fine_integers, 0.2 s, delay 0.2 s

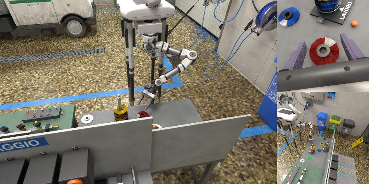R 633 -160 103, 45 -65 -61, -83 -56 0, 72. Base. Camera 1588 -380 1079, -75 15 -65, 21 98 -2
63292,-15977,10335,22100,-11682,10864,7228,0,0,0

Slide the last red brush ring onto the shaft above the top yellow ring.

63746,-14873,7795,21816,-12051,10699,7228,0,5,3
